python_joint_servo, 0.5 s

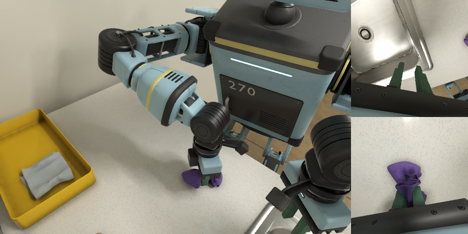R joints 122 15 -106 110 -87 74 138, 392 -12 922, 0 0 -100, 70 71 0, 13. L joints 133 48 -103 116 -77 86 20, 440 213 1023, 0 0 -100, -71 -70 0, 26. Torso joints 435. Base. Camera 746 160 1463, -61 -47 -64, -60 80 0
right.servo_j([2.130, 0.259, -1.848, 1.923, -1.516, 1.297, 2.414])
right.gripper.move(0.013)
left.servo_j([2.320, 0.844, -1.794, 2.019, -1.352, 1.504, 0.354])
left.gripper.move(0.026)
torso.move(0.435)
base.move(0.000, 0.000, 0.000)

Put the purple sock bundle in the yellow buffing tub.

right.servo_j([2.215, 0.292, -1.760, 1.936, -1.404, 1.378, 2.386])
right.gripper.move(0.007)
